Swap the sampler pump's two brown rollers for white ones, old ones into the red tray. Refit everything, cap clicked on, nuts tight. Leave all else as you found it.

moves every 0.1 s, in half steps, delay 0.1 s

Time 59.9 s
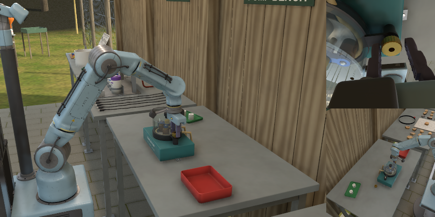C519 R510644583499600500531500405035e447557544

R516500499500614500500
R518500496501612498500
R515500492500612500500e501502516
R512500490500612500500e500502513
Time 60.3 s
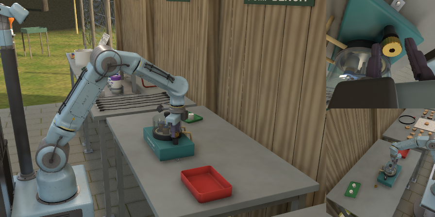C519 R514644582500600500449500414035e447557550

R512500486500612500500
R509500487500612500500
R504500484500612500500
R499500484500612500500
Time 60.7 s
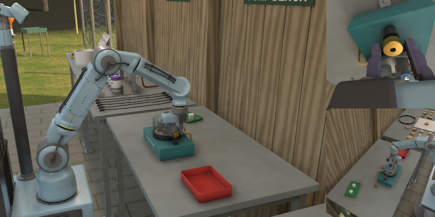C519 R516644580500600500402500481035e447558553

R496500485500612500500
R495500484501612498500
R493500487501598498500
R492498494500572500500
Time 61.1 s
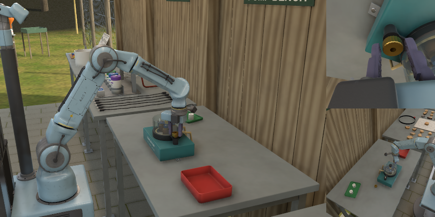C519 R515644576500600500420500560035e444557558

R494500499500544500485
R496500500500520500500
hold
hold
